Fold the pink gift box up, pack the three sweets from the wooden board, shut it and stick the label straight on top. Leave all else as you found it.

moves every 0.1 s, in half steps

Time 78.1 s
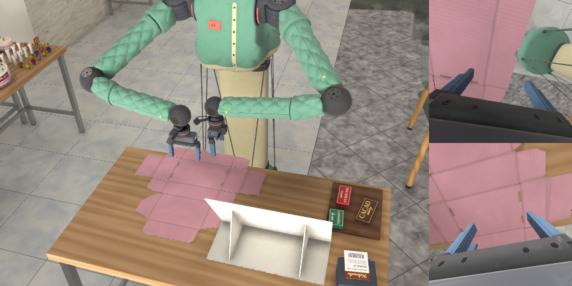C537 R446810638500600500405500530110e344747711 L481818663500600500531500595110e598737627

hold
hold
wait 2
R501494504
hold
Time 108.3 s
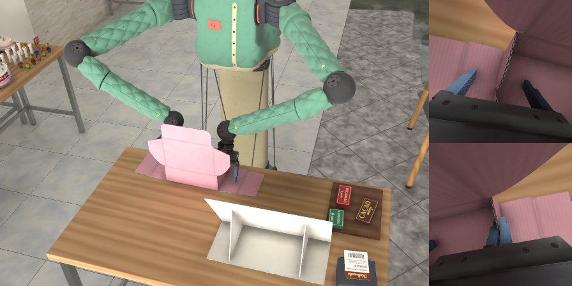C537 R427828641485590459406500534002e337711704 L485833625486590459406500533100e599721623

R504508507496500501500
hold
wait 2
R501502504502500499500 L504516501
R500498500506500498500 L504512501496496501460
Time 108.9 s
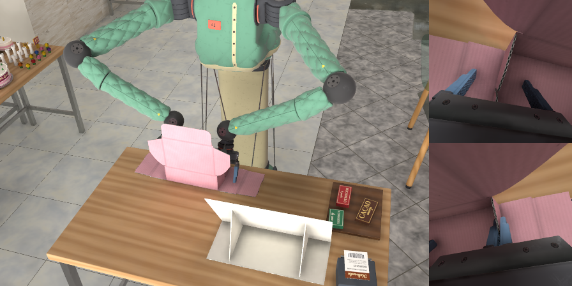C537 R427828641485589458406500534002e337712704 L485833625486590459406500533100e599721623

R500496500508500498500 L504512501496496501460
Re509492489 L503512501496498501460
hold
L503512503498500501460
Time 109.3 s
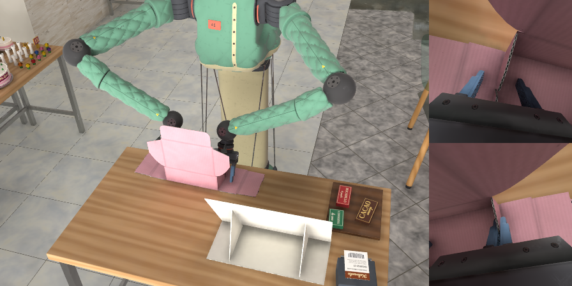C537 R427828641486591461406500534002e337709704 L485833624486590458405500532061e599721623

L504512505498498501460
L503512503496498501460
hold
hold
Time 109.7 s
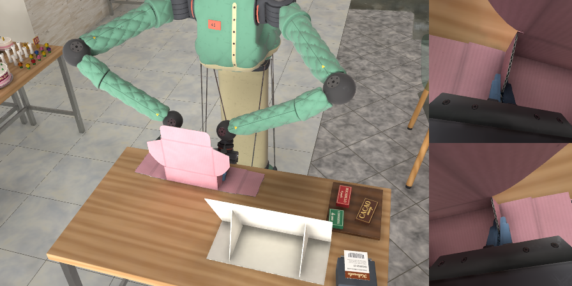C537 R427828641486591461406500533002e337709704 L485833625486590459405500532003e599721623

hold
R502498499499502503524
hold
hold
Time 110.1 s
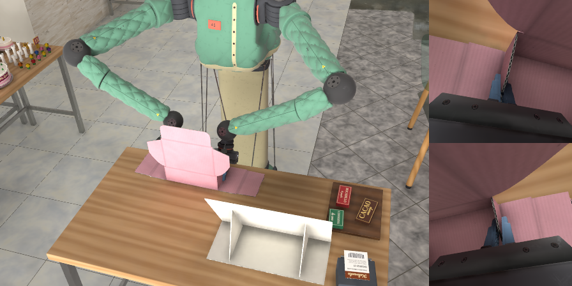C537 R427828641485591461406500534019e337710703 L485833625486590459405500532002e599721623

R503498501500500500500
R501494504
R502472508502500499500
R502448514505500496500
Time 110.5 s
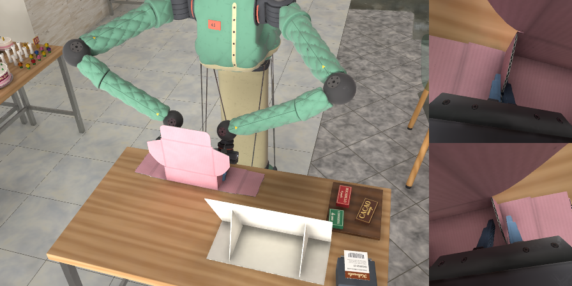C537 R427828641485591461406499534026e337709704 L485833625486590459405500532002e599721623

R494424527511498490500e470446531 L503512503499498503500
R478418543517496480500e454426557 L503512503500498506500
R450444554519496467500e434428595 L503512503501500510500
R426480562519494456500e424456628 L503512503502500512500
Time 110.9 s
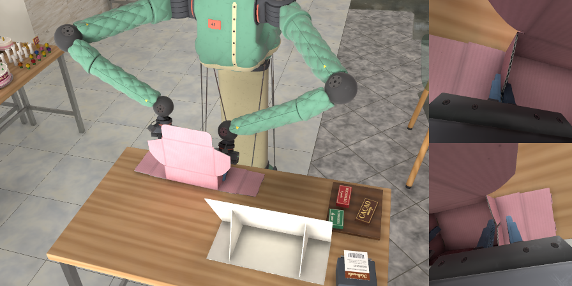C537 R424812647496595469406506533026e327695717 L485833625484590459405497532002e601721624

R412502567517492450500e426478646 L503512503502500512500e513518508
R413506562515494451474 L503512503501498510500
R414512553510494455500 L503512503501498510500
R419520543503496459500 L503512503501498508500
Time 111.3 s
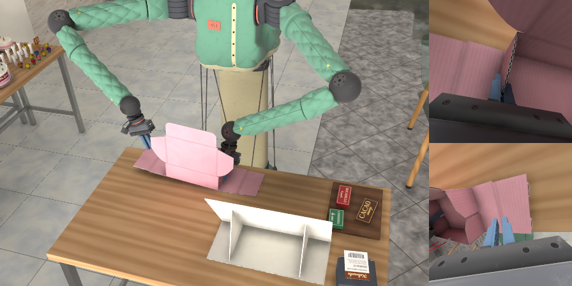C537 R406813660530594482411535531009e313692748 L485833625478589461406490532002e606722625

R426532539498498461500
R436546529493498465500
R454558521490498470500e495564550 L503512503
R501554502490500476500e505552496
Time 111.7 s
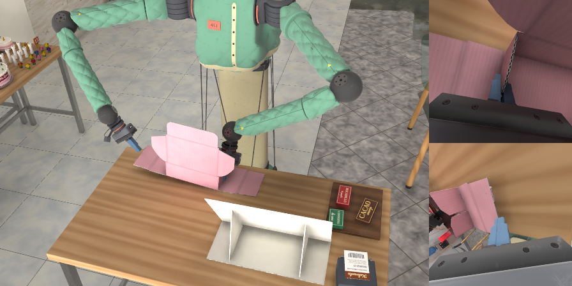C537 R391821668555581480424558528000e309703768 L485833625476589462406488532002e607722625

R546534485491500480500
R555490482491498471500 L503512503498500501500
R544454488486500463520 L503512503497500499500
R537442492484500457500 L501512504496498493500
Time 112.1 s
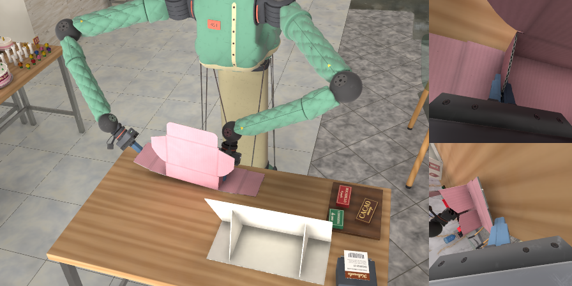C537 R397825665570567476437574523000e310714770 L485833625476589462406489532002e606722625

R541448491483500455540 L501512504494498489500
R548460484483500455540 L501512504494498489500
R558470479484500459540 L501512504494498489500
R574474474487500466532 L503514503495498491500
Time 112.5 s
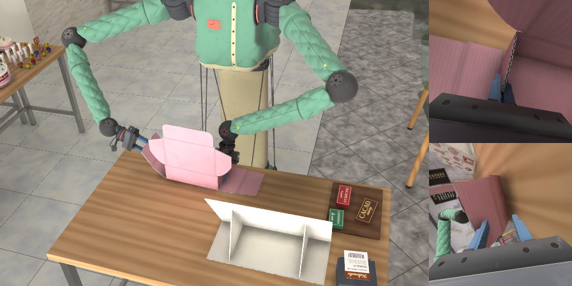C537 R407815662588536469466593512060e313727775 L485833625484590459405497532003e601721624

R586476472489500472522e528588482
R595478469e531588479 L503512503497500499500
R596484471499500498500e530570469
R574490476506500519500e515522455
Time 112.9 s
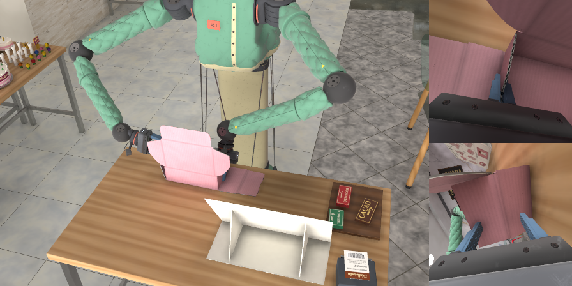C537 R426811655592524467478597508082e318743771 L485833625486590459405500532002e600721623

R544500486514500535500e497470444
R529500491513502540500e491444434
R525500492513500540497e494438424
R523504494515500539488e499438418
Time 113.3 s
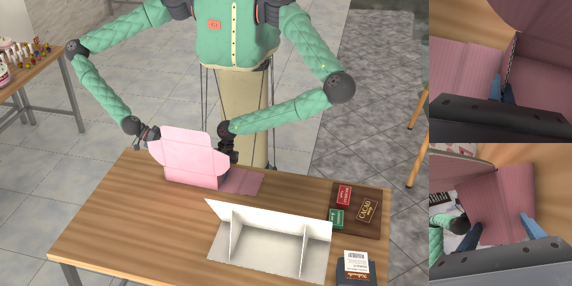C537 R433811653583546470457589516082e317734759 L485833625486590459405500532002e600721623

R518508496516500541500e504442417
R510512499516500543500e509448419
R508516499517500547493e518454412
R506518500519500551500
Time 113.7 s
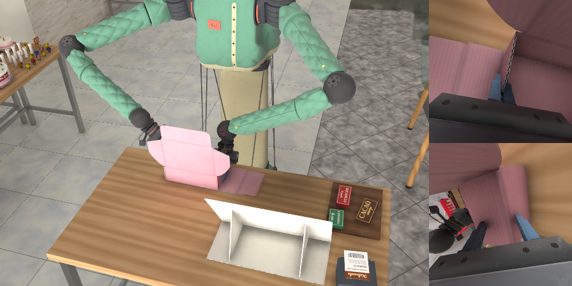C537 R436813652566571476433570524064e318722743 L485833625486590459405500532002e600721623

R506522500520500554494
R503526501521500556500
R503530501521500556492e554480383
R499532503520500554500
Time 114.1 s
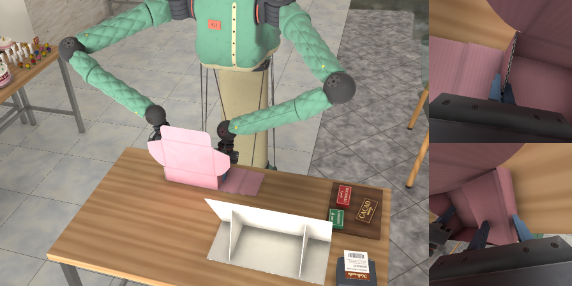C537 R436819651528595490410530533049e326715723 L485833625486590459405500532002e599721623

R499538503518500549500
R497548505514500537500
R496552506510500524500
R494548506e528522470
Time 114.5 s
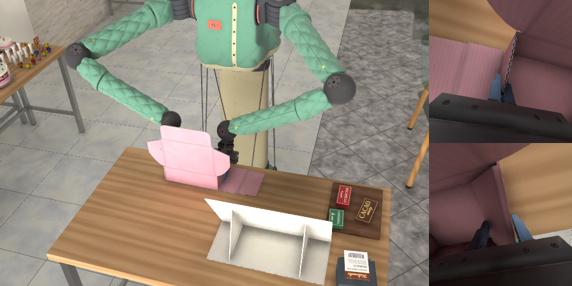C537 R436828651502600499406502534049e336717707 L485833625486590458405500532002e599721623

R494536506
R497518505
R495506504
R484498507 L503512503
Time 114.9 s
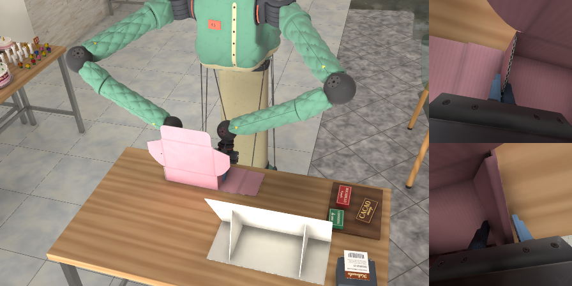C537 R435833652500600500406500534050e337719706 L485833625486590458405500532002e599721623

R474496511
R470496512 L507512502
R472496511 L509512501
R472496511 L510512499
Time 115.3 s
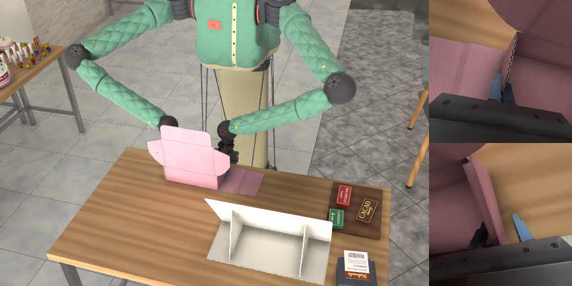C537 R430833653501600500406501534051e334718710 L485833625485590458405500532002e600722623

R474496511 L510512499
R474496511501500504500 L510512499
R480496509
R495498504 L508512499
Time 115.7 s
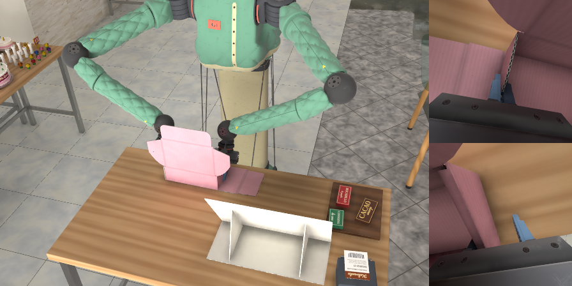C537 R426832655500600500406500534051e332717713 L485833625485590459405499532002e600722623

R508498499501500502477e511498482 L506512500
R516496497 L504512501
R522496495500500500466 L503512501
R517498494
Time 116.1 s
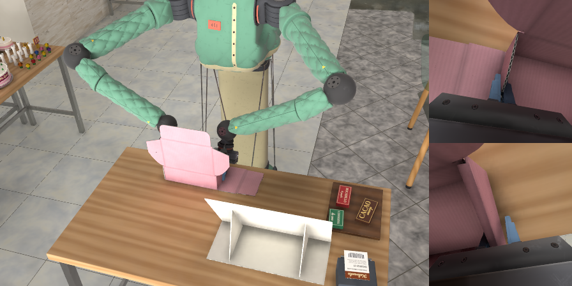C537 R429832654500600500406499534014e334717710 L484833625485590459405499532002e599722623

R514498498500502500493
hold
hold
hold
R506498498500500500497
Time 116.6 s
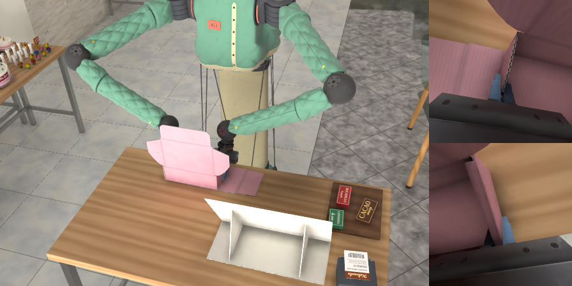C537 R430832653499600500406499534009e335718709 L485833625485590459406500533002e600722623

R506504500
R506508500
R504512501
R504518501
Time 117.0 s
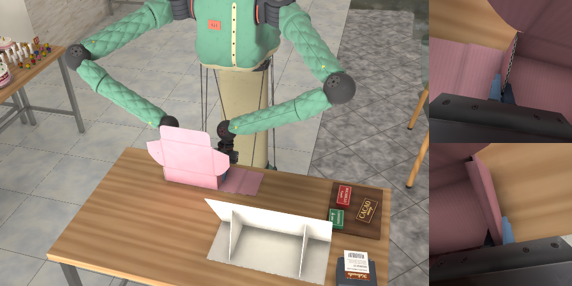C537 R431833653500600500406499534009e335718709 L485833625486590458405500532002e599722623

R504524501
R504528501
hold
hold
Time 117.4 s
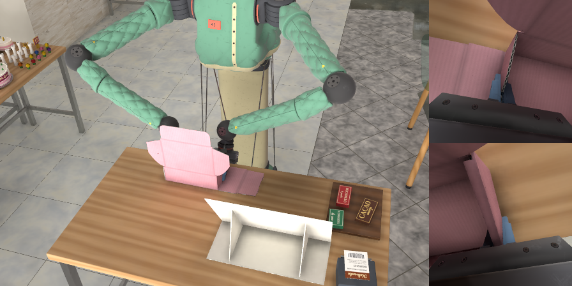C537 R431834653499600500406499533009e335719708 L485833625486590458405500532002e599722623

hold
R504520501500502500500
R505520503500502500504
hold
hold
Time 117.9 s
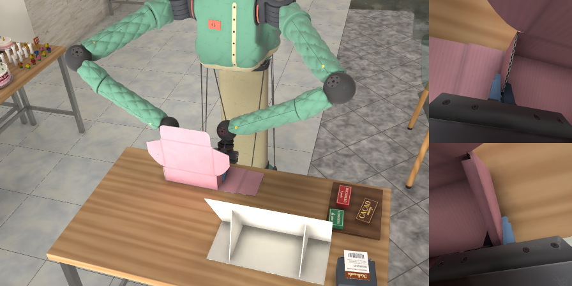C537 R431834653499600500406499533010e335719708 L485833625486590458405500532002e599722623

hold
hold
R505514503500502500490 L504508501
R505510503 L504504501498498501523e493502498
hold
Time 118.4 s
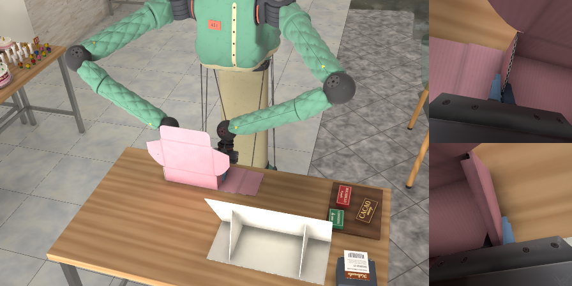C537 R431834653500600500406500534009e335719709 L485833625486590458405500532013e599722623

hold
hold
L504500501
L503478503502502499500
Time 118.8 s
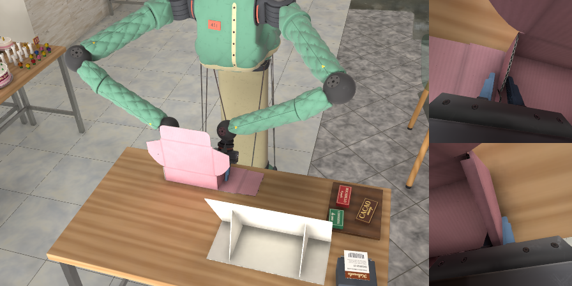C537 R431834653500600500406500534009e335719709 L485833625486590458405500532025e599721623

L503448503506502498500e504462494
R505510503499500498500 L506410504512502498500e515432493
R503510503498500494500 L514392504521504499500e536418501
R503510503497500490500 L549418501532506508500e588430526
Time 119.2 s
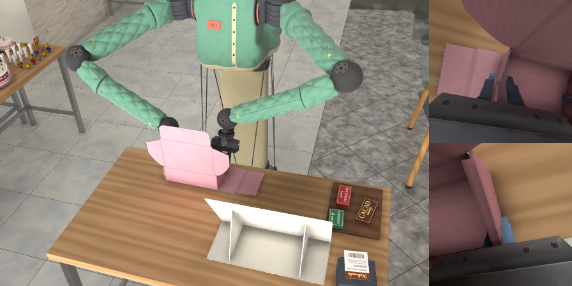C537 R431834653502600499406502533009e335719709 L487814625485594470406496534025e604709622

R503510501496502489500 L584458494542508518500
R504510501496502489500 L606490491545508523500
R504510501496502489500 L611498487547508527475
R503510503497500490500 L608510484542506532500
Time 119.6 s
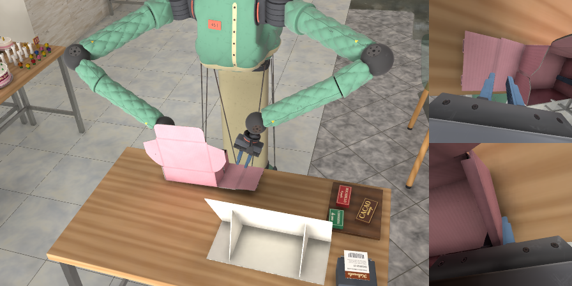C537 R431834653509600497406510534009e332720714 L509812623468595502411469534024e634701636

R503510503498500492500 L603520479535506535500
L596534477528504535500
L583552477523502537500
R501510502 L551562488516500535500
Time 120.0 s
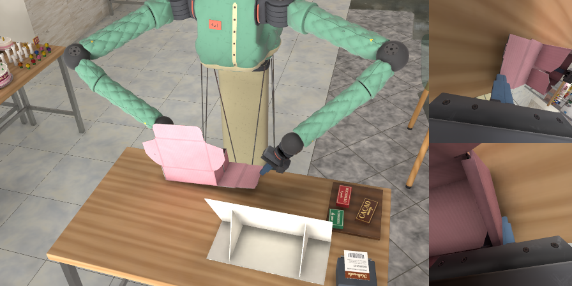C537 R431834653511599496407512534009e331721715 L528821618445581520424441527000e653708653

Re506504492 L490556508508500525500
L452528520507502523500
R499510503501500502500 L447478519511502532500
R501510502502500506500 L459448518514500542520
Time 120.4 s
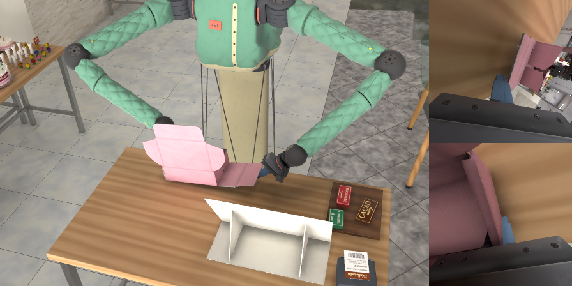C537 R431834653510599497406510534009e331720715 L521824621429565526439424522000e654719656

R503510501502500508500 L465446516514500544500
R503510501503500510500 L459454517517500545540
R501510502504500511500 L450464521516500543530e483562506
R501510502503500510500 L437472525515500539533e476570504
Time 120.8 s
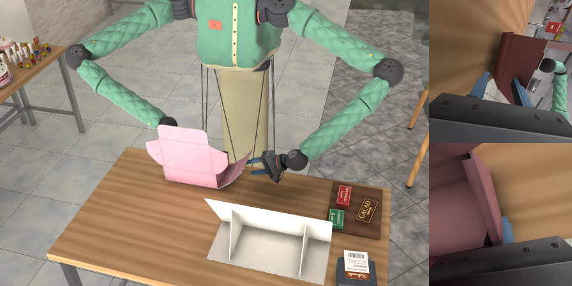C537 R431834653502600499406502534009e334719711 L512815624413537532465407512058e655729661

R501510502502500508500 L425474529511500532500e468584506
L413476535508500525513e465590509
L403478538e458588505
L413486535498500494500e460558494
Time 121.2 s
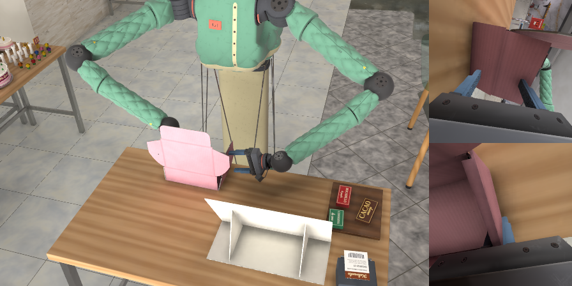C537 R431834653500600500406500534009e335719709 L493811631409523534478403508082e649746663

L435494528491500471500e465510471
L459500517484500457500e472468452
L470502512483500453500e467454444
R501510502 L474504511483500453488e460458442
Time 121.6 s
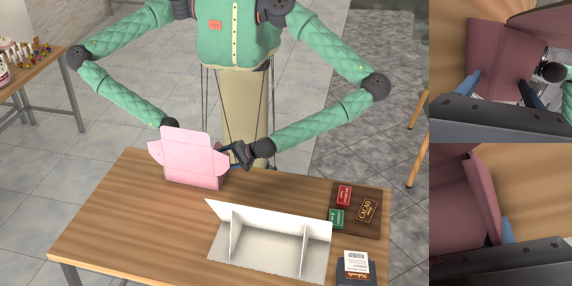C537 R431834653500600500406500534009e335719708 L485811634420552529451415517082e643742655

L482508508482500451500e455470447
L487514506481500449481e448472445
L491518505481500447500
L491522505481502447494
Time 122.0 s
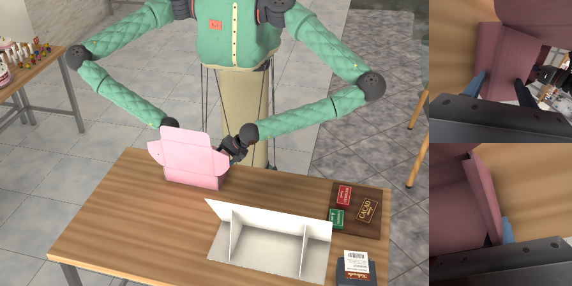C537 R431834653500600501406500534009e335719708 L483814634445581520424441527058e634734644

L495526504480500446500
L496528506479500444491
L499532503481500443500e398492441
L499538503483500449500e392498447
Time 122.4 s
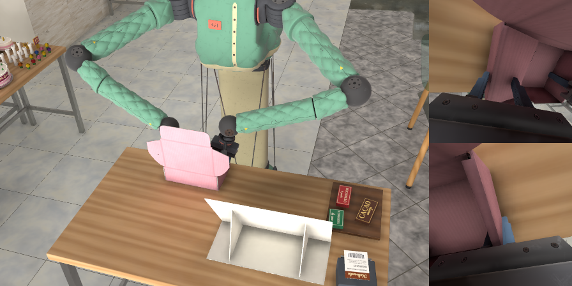C537 R431834653500600500406500534009e335719708 L483819634477597508409476533049e617731632

L501548502486500458500e410510462
L503554503491502471500e432520478
L507556502494502483500e457524491
L509548503e479524501
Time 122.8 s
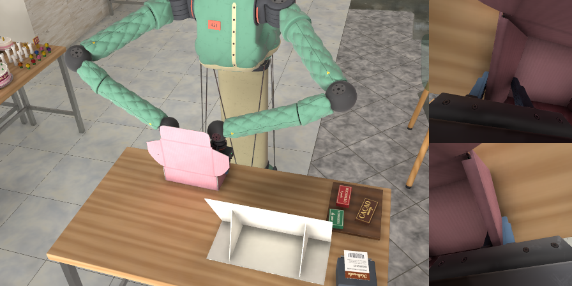C537 R431834653500600500406500534009e335719708 L483830634500600500406500534049e603733627

L507532502e490518503
Le494508500
L510500499
L525498494
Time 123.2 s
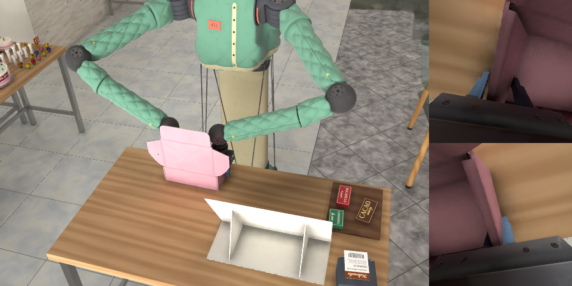C537 R431834653500600500406500534009e335719708 L485833634500600500406500534049e603735628

R499510504 L531496492
R497510505 L531494492
R496510506 L527494493
R491510505 L529496491
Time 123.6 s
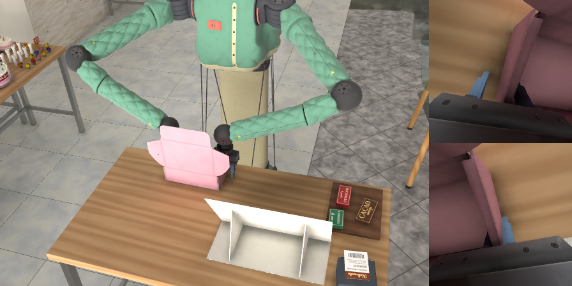C537 R431834653501600500406501534009e335719709 L490832632499600500406499534050e608734629

L527496491
L527496491
L513498496
R495510504 L499498503499500498477
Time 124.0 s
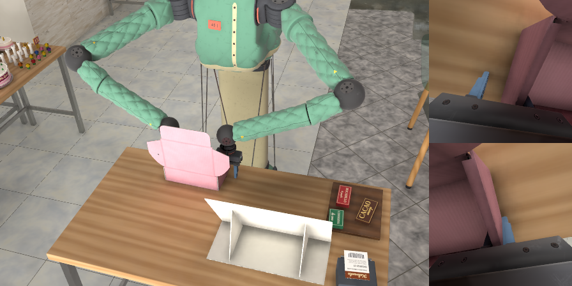C537 R431834653500600500406500534009e335719709 L493832631500600500406500534049e611733630

R497510503 L489496506
R499510503 L482496508500500500464e476502491
R501510504 L478498509e471502488
L481498506500500500478
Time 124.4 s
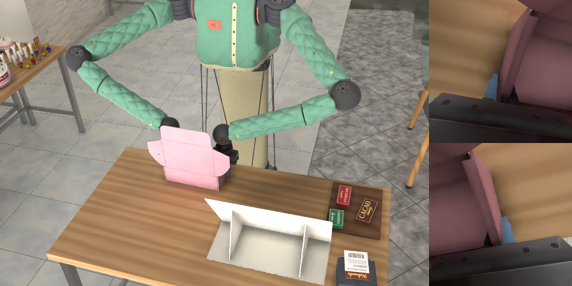C537 R432834653500600500406500534009e336719708 L488832632500600500406500534009e607733629

L491498505
R497510503 L495498504
L497500503
L497506503500500500497
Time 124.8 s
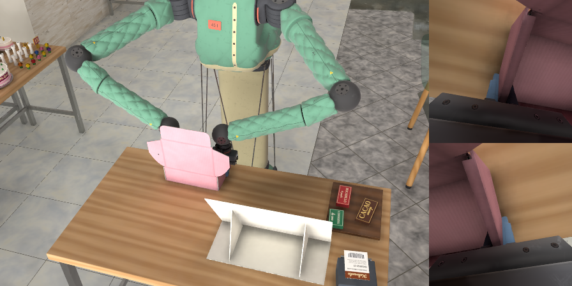C537 R431834653500600500406500534009e335719709 L488832632500600500406500534009e606733628

L497512503
L497518503
L497524503
L497528503501500502504
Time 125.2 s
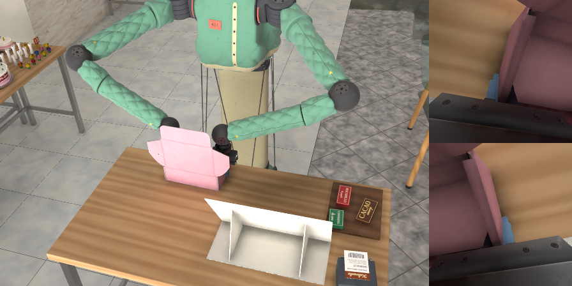C537 R431834653500600500406500534009e335719708 L488833632500600499406501534009e606734628

L497530505
L497526505
hold
hold
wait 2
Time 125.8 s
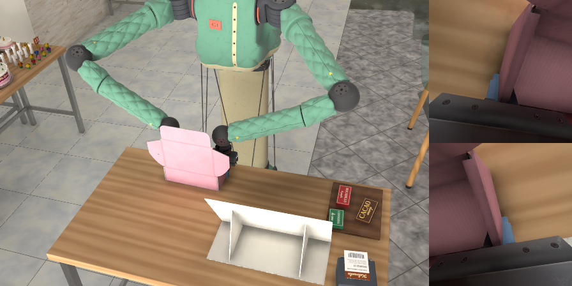C537 R431834653500600500406500534009e335719708 L488834632500600500406500534009e605735629

R501502504 L497508505
R501496504501500502531 L499498504502500499531
R501494504 L499496504
hold
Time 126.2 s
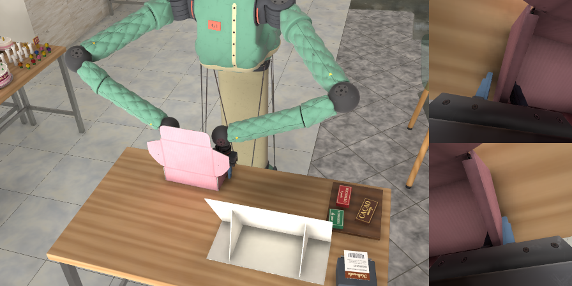C537 R431834653500600500406500534009e335719708 L488834632500600500406500534040e606735629

hold
hold
hold
hold
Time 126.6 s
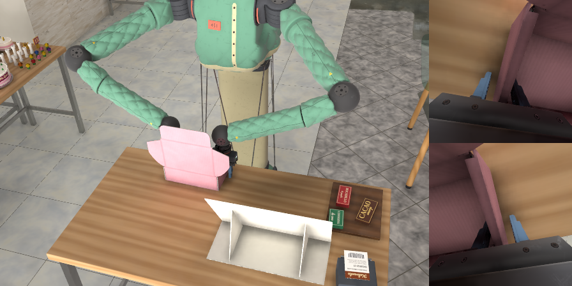C537 R431834653499600500406499534040e335719708 L488834633500600500406500534040e606734629

R500498500
R500492500 L501492502
R501456502e497476497 L499456503
R503418501e490456501 L499418503
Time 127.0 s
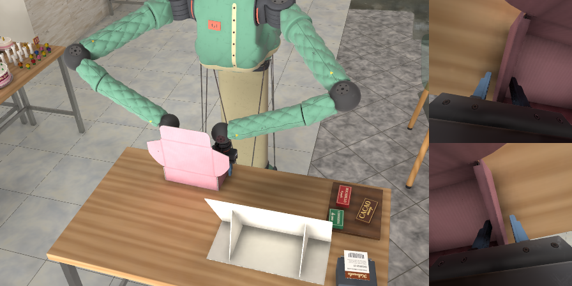C537 R431828653499600500406499534040e335716708 L487828633500600500406500534040e607733628

R503400503e489450504 L499398503
R503404503500500500460e489450504 L501402502500500500460
R501438502 L501438502
R500478500
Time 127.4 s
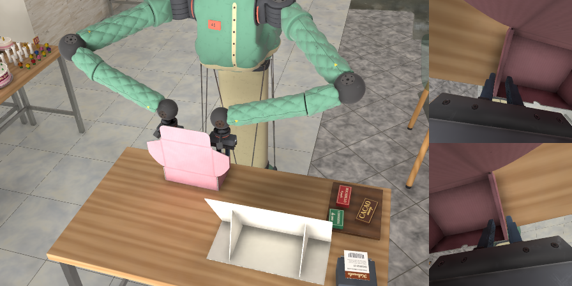C537 R432812653499600500406500534025e332706710 L488812633500600500406500534023e609724627

L500498500500500500500
hold
hold
R501498504 L501500504
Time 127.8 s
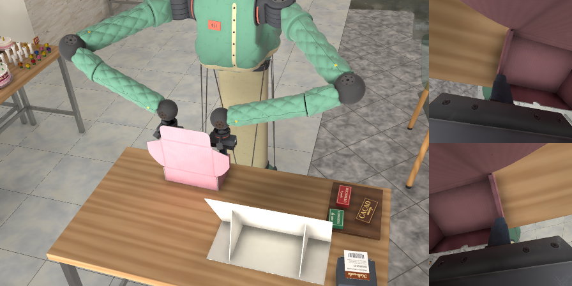C537 R432812653500600500406499534000e332706710 L487812632500600500406500534000e609724627

R501506504 L499506504
R501514504 L499514504
R501516502 L501516502
R500512500 L500512500
